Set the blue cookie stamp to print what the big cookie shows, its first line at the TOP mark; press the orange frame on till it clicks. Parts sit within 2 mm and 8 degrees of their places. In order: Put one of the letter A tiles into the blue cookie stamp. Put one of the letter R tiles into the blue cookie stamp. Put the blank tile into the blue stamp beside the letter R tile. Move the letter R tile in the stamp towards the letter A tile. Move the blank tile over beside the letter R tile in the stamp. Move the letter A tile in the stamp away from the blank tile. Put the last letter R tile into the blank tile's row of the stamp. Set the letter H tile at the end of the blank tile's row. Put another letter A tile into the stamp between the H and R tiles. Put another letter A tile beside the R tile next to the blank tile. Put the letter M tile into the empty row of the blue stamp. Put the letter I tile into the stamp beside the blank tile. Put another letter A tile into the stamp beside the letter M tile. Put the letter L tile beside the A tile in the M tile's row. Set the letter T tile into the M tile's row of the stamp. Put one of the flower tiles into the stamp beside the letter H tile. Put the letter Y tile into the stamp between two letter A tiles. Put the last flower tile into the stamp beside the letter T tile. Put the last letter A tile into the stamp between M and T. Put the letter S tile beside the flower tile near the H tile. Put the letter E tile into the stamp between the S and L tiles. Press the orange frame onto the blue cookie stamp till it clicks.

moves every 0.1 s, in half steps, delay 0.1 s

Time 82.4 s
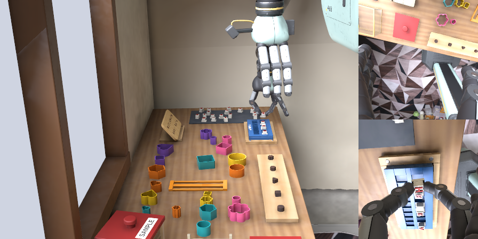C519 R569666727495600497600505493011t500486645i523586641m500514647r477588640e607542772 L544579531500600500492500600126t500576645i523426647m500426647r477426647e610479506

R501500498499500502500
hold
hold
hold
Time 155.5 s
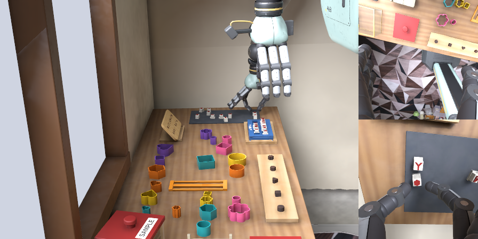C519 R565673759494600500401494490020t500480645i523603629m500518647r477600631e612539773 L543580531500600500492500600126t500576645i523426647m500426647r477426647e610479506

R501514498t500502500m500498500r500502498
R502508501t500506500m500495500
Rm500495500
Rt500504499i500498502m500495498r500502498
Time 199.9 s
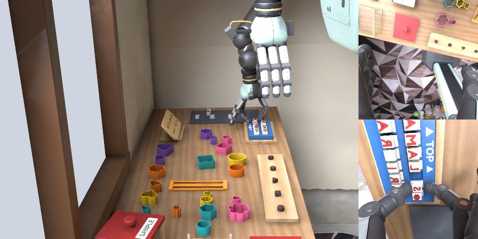C519 R560671723508600498401508507018t500481644i523587641m500516646r477586641e590550768 L543580531500600500492500600126t500576645i523426647m500426647r477426647e610479506

R500492500t500499500
R503492499i500504498m500501500r500504498
R503496499t500501500i500509494r500510494
Ri500510493m500501501r500512492
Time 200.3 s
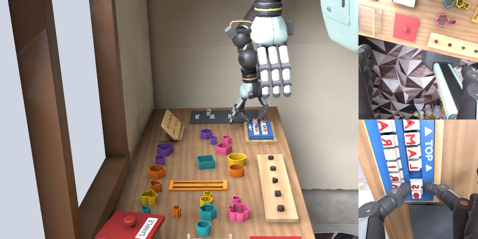C519 R560670723508600498401508507019t500480644i523588640m500517646r477587640e590549768 L543580531500600500492500600126t500576645i523426647m500426647r477426647e610479506

Rt500500501i500509493r500509493
R503496499i500508493r500506495
R503484499i500504497m500501500
R499472502i500504496r500504496
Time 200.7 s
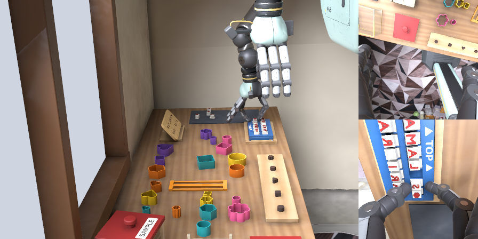C519 R560670723508600498401508507020t500480645i523599633m500518647r477599633e591549768 L543580531500600500492500600126t500576645i523426647m500426647r477426647e610479506

R484476514501502503500
R466488532500502504500
R444496552502504505500r500504496
R429498565501506507500r500504496
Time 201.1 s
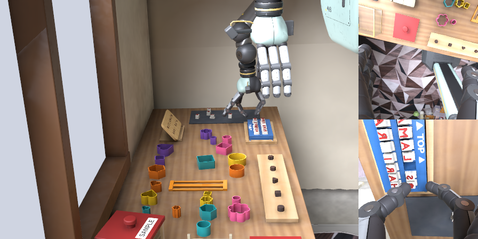C519 R557666725507600498401507508021t500480645i523602630m500519647r477599632e593547769 L543580531500600500492500600126t500576645i523426647m500426647r477426647e610479506

R423500573503506508500
R422498575503506508500
R422498570502504510500e475498492
R423498568502504510500
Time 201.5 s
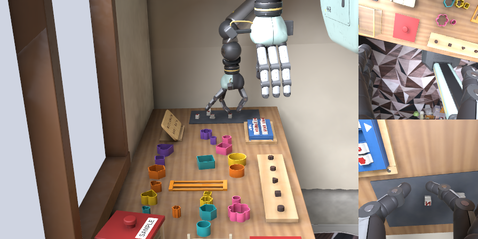C519 R539666742501600499401501512021t500480645i523603629m500519647r477599632e591547768 L543580531500600500492500600126t500576645i523426647m500426647r477426647e610479506

R435504561503504508500
R448512550504504506500r500504496
R466520532
R480526517501502503500
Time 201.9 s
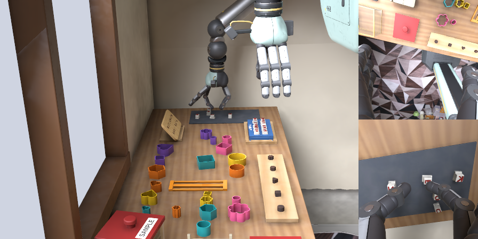C519 R526667754496600500401496515021t500480645i523603629m500519647r477599633e585548766 L543580531500600500492500600126t500576645i523426647m500426647r477426647e610479506

R494516508
R501504503r500504496
hold
hold
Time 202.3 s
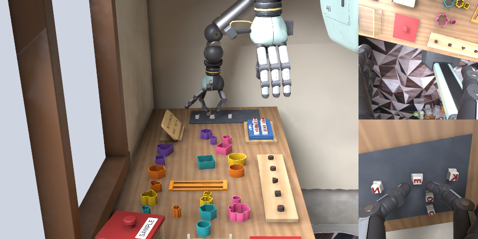C519 R521671758495600501401495516021t500480645i523603629m500519647r477598633e582550765 L543580531500600500492500600126t500576645i523426647m500426647r477426647e610479506

Rr500504496
hold
hold
R502496496r500504496
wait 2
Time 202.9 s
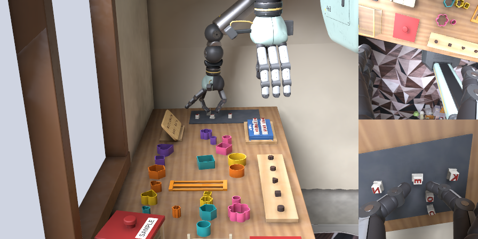C519 R521671758495600501401495516021t500480645i523603629m500519647r477598633e582550765 L543580531500600500492500600126t500576645i523426647m500426647r477426647e610479506

hold
R501512498500508500500r500504496
R501524498500514500500
R501522498502510501500
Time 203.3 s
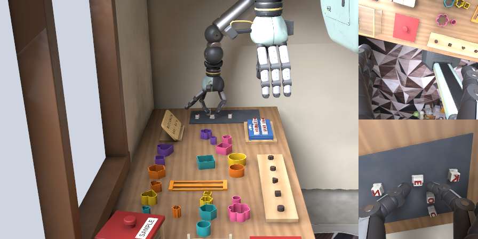C519 R521673758495600501402495520021t500480645i523603629m500519647r477598633e582550764 L543580531500600500492500600126t500576645i523426647m500426647r477426647e610479506

R502514501t500503500m500498500r500505496
R503506499t500506500m500495500
R503502499m500495500
Rt500502499m500498499
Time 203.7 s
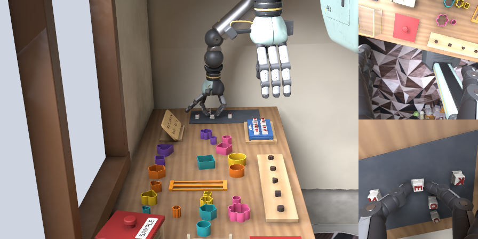C519 R521676758495600502403494523017t500482645i523603629m500517647r477600632e580552763 L543580531500600500492500600126t500576645i523426647m500426647r477426647e610479506

Rt500505498i500497503m500493497r500499500
Ri500495504r500496503
Ri500494505m500494498r500495504
Ri500494505r500497502
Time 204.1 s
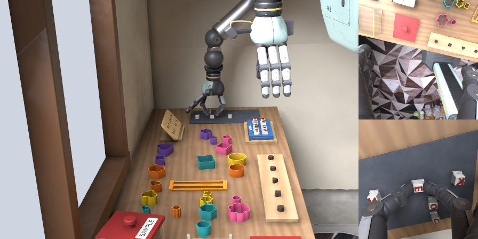C519 R521676758494600502403494523011t500485645i523599632m500514646r477596635e580552763 L543580531500600500492500600126t500576645i523426647m500426647r477426647e610479506

Ri500494505
Ri500493505r500501499
Ri500494504
R501492498
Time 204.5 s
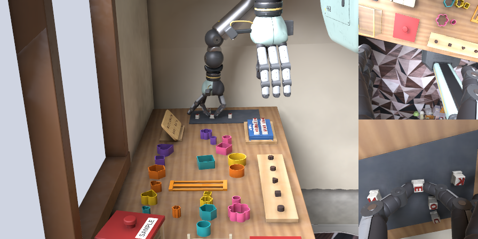C519 R521676758494600502403494523011t500485645i523592638m500514646r477590639e580552763 L543580531500600500492500600126t500576645i523426647m500426647r477426647e610479506

R501486498i500496502
R503476499
R505466498500498500500
R509454491500484500500
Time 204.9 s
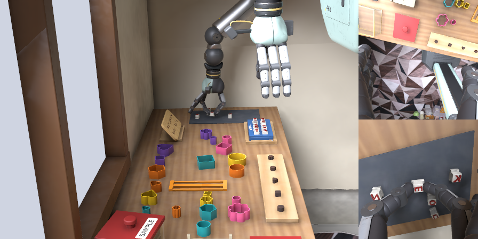C519 R521672758494600502403494523011t500485645i523587640m500514646r477590639e581551764 L543580531500600500492500600126t500576645i523426647m500426647r477426647e610479506

R517450484502464501500
R526460475504442502500
R534478468504424502500
R535490466504418502500
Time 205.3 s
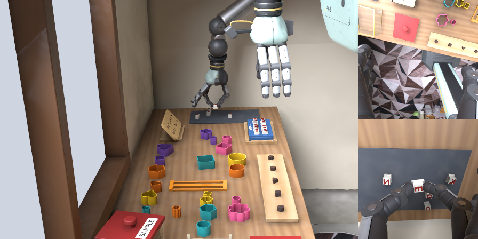C519 R526664754493600502401493489011t500485645i523587640m500514646r477590639e588547767 L543580531500600500492500600126t500576645i523426647m500426647r477426647e610479506

R535498466503418504500
R535500466500416504500
R537498467500416504500
R538498465500416504500
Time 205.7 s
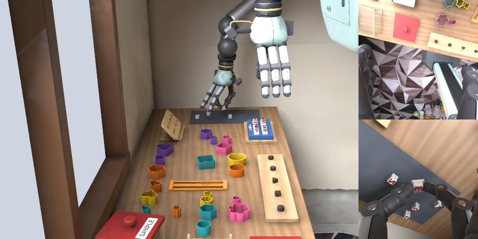C519 R533663747490599498427491432011t500485645i523587640m500514646r477590639e595545769 L543580531500600500492500600126t500576645i523426647m500426647r477426647e610479506

R538500465500416504500
R537498467500418504500
R537498467500416504500
R534498468497416505500
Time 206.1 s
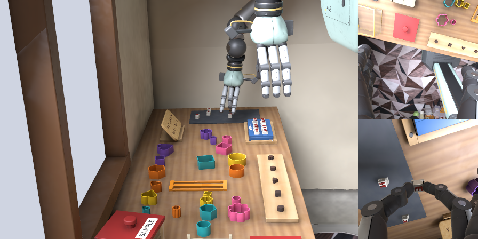C519 R541663739490599491481489402011t500485645i523587640m500514646r477590639e600544771 L543580531500600500492500600126t500576645i523426647m500426647r477426647e610479506

R534498468496416504500
R535498466496418503500
R535500466496416503500
R535500466495416502500
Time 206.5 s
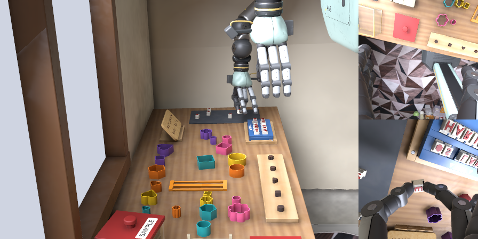C519 R548663732495599484543487410011t500485645i523587640m500514646r477590639e602544771 L543580531500600500492500600126t500576645i523426647m500426647r477426647e610479506

R535498466495416502500
R532498467496416500500
R532500467496418500500e470504494 Le497502501
R529502470496428500500
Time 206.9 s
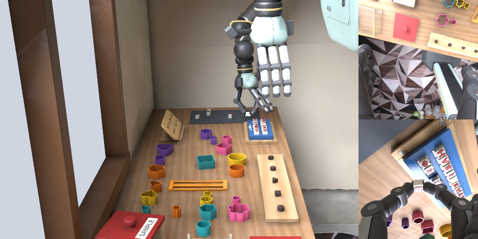C519 R555664725506598480587485454011t500485645i523587640m500514646r477590639e600545771 L543580531500600500492500600126t500576645i523426647m500426647r477426647e610479506

R523502476496440498500
R519508485499460497500
R511510492498478499500
R506506496500490500500
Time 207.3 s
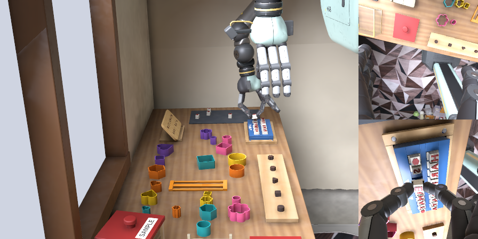C519 R560665720514597482598484490011t500485645i523587640m500514646r477590639e594546769 L543580531500600500492500600126t500576645i523426647m500426647r477426647e610479506

hold
R503500499500500500500
hold
hold
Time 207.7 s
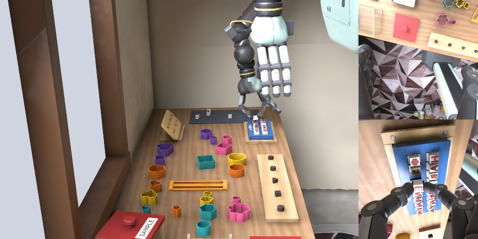C519 R560666720515597482598484493011t500485645i523587640m500514646r477590639e593546769 L543580531500600500492500600126t500576645i523426647m500426647r477426647e610479506

R503510499498500504500
R503522499496500504500
R503520499
R501512498
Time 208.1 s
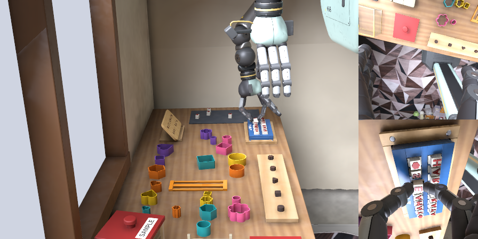C519 R560669720513597480599485493011t500485645i523587640m500514646r477590639e593547769 L543580531500600500492500600126t500576645i523426647m500426647r477426647e610480506

R500506500
R500502500
R499500502
R498500504
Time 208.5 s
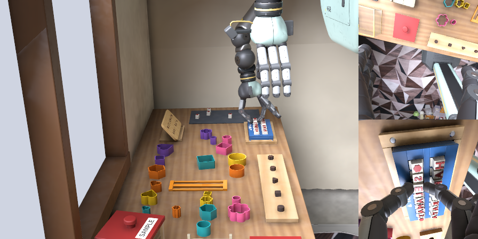C519 R560670720513597480599486493011t500485644i523587640m500514646r477590639e592547769 L543580531500600500492500600126t500576645i523426647m500426647r477426647e610479506

R499500502506500501500
R501502498512498504500
R503502495520498505500
R504502493525498504500m500496499r500503498
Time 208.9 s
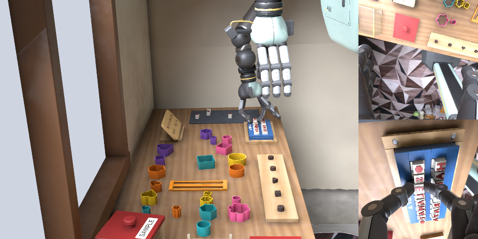C519 R560671720512598484599487494011t500486644i523587640m500514646r477590639e591548768 L543580531500600500492500600126t500576645i523426647m500426647r477426647e610479506

R503502495517498502500t500501500m500498500r500501499
R501500498506500501500t500499500m500500499r500501500
Rm500500499
Rt500498500m500500499
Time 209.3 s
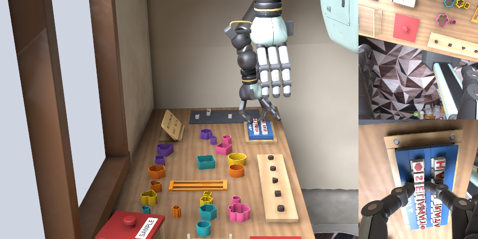C519 R560671720510599496599490493012t500486644i523587640m500516646r477589640e587549767 L543580531500600500492500600126t500576645i523426647m500426647r477426647e610479506

Rt500497500m500501500r500499500
Rt500496500m500502500r500501500
R501500498
Rt500496501m500501500r500501500
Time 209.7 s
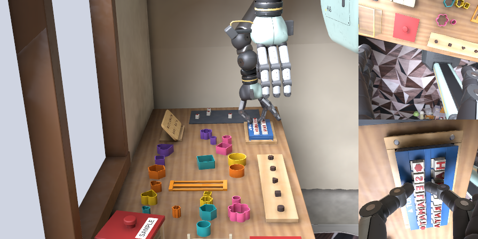C519 R560671720510599496599490493015t500484644i523587640m500517646r477590639e587549767 L543580531500600500492500600126t500576645i523426647m500426647r477426647e610479506

R500498500
hold
R500494500t500497501
R501492498m500499500
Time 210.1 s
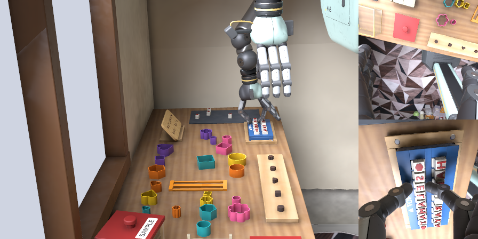C519 R560671720510599496599490493018t500482644i523587640m500517646r477590639e587549767 L543580531500600500492500600126t500576645i523426647m500426647r477426647e610479506

Ri500505497m500500501r500505497
Ri500510494r500506495
R502498501i500512492r500506495
Ri500509493m500501500r500509493
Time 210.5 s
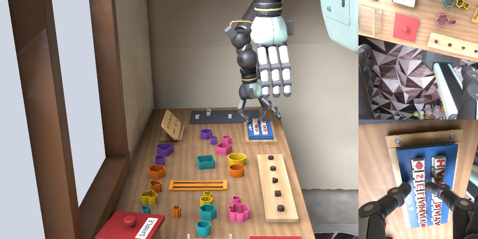C519 R559670719510599496599490493020t500480645i523594636m500518647r477593637e587549767 L543580531500600500492500600126t500576645i523426647m500426647r477426647e610479506

Ri500506495r500508494
hold
R501490498r500502498
R501476498i500501499
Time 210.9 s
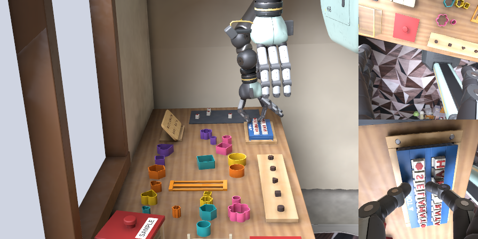C519 R559670720510599496599490493020t500480645i523602630m500518647r477601630e587549767 L543580531500600500492500600126t500576645i523426647m500426647r477426647e610479506

R503468499r500502498
R504464500
R503470499
Rr500503497
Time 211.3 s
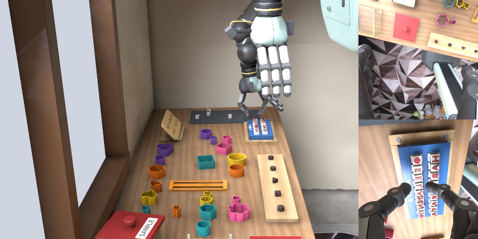C519 R560664720510599496599490493020t500480645i523602629m500518647r477600631e590547768 L543580531500600500492500600126t500576645i523426647m500426647r477426647e610479506

hold
hold
hold
hold
